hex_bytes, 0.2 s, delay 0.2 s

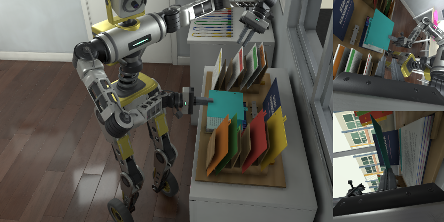R 140 919 1218, 100 6 -4, -7 100 -7, 0. L 286 732 1379, -53 71 -46, -83 -54 12, 17. Base. Camera 1894, -3 62 78, 100 5 0

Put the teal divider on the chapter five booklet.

78586A813800800800FFF7017307418758C3870E01800800800
